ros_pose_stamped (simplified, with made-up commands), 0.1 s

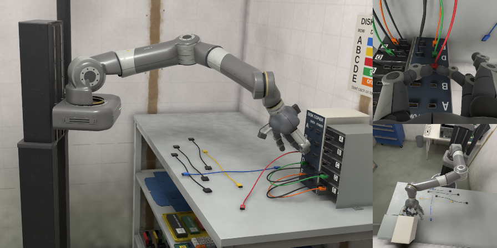R 822 -141 136, 57 17 -81, -30 96 -1, 7, tips 0 -17 158, 30 95 177, 0 13 161, -30 95 176. Base. Camera 432 -1663 613, 0 97 -26, 100 2 5
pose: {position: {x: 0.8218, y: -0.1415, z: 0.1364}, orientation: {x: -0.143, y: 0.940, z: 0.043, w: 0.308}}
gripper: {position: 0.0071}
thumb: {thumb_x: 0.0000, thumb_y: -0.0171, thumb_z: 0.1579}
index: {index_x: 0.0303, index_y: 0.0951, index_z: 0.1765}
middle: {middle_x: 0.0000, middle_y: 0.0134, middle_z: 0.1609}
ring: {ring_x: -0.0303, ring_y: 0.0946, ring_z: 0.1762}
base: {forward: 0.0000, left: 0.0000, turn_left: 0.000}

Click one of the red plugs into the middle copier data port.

pose: {position: {x: 0.8229, y: -0.1413, z: 0.1367}, orientation: {x: -0.141, y: 0.941, z: 0.045, w: 0.304}}
gripper: {position: 0.0000}
thumb: {thumb_x: 0.0000, thumb_y: -0.0076, thumb_z: 0.1521}
index: {index_x: 0.0303, index_y: 0.0948, index_z: 0.1767}
middle: {middle_x: 0.0000, middle_y: -0.0008, middle_z: 0.1527}
base: {forward: 0.0001, left: 0.0000, turn_left: 0.000}
